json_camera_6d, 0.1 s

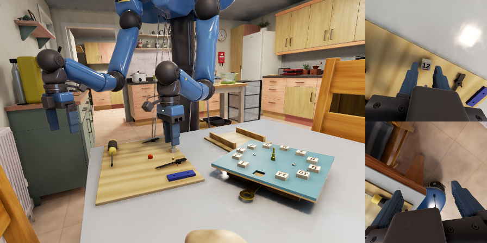R -412 23 676, 4 97 24, -91 -6 42, 94. L -36 64 661, 5 97 25, 58 17 -80, 31. Base. Camera 267, -5 -97 -24
{"right": {"position": [-0.412, 0.023, 0.676], "rotation": [-0.417, 0.234, -0.878, -0.908, -0.060, 0.415], "gripper": 0.094}, "left": {"position": [-0.036, 0.064, 0.661], "rotation": [0.813, -0.186, 0.552, 0.580, 0.173, -0.796], "gripper": 0.031}, "base": [0.000, 0.000, 0.000]}

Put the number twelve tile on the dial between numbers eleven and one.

{"right": {"position": [-0.412, 0.023, 0.676], "rotation": [-0.417, 0.234, -0.878, -0.908, -0.060, 0.415], "gripper": 0.094}, "left": {"position": [-0.035, 0.079, 0.665], "rotation": [0.813, -0.186, 0.552, 0.580, 0.173, -0.796], "gripper": 0.031}, "base": [0.000, 0.000, 0.000]}
